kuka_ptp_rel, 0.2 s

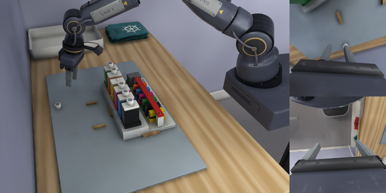R joints -57 19 -6 91 -10 86 53, 308 25 381, 0 0 -100, 0 100 0, 110. L joints 50 46 -39 53 27 57 -20, 293 784 115, 9 18 -98, -88 48 1, 38. Torso joints 562. Base. Camera -573 817 644, 76 -28 -59, -35 -94 0

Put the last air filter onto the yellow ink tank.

R: PTP_REL {A1 0.02, A2 -0.05, A3 -0.01, A4 0.04, A5 0.00, A6 -0.01, A7 -0.03}
L: PTP_REL {A1 6.12, A2 7.88, A3 0.51, A4 -12.61, A5 2.11, A6 2.50, A7 5.57}
